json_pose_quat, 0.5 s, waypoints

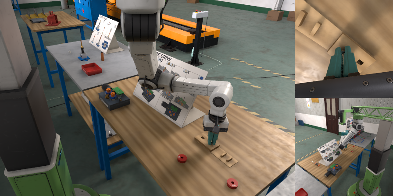R 632 -37 35, 0 0 -100, -95 32 0, 8. Base. Camera 205 -677 695, 18 83 -52, 98 -21 0
{"arm": {"position": [0.632, -0.037, 0.035], "rotation": [0.000, -0.585, 0.811, 0.002], "gripper": 0.008}, "base": [0.000, 0.000, 0.000]}

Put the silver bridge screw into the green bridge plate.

{"arm": {"position": [0.607, -0.011, 0.095], "rotation": [0.000, -0.681, 0.732, 0.000], "gripper": 0.000}}
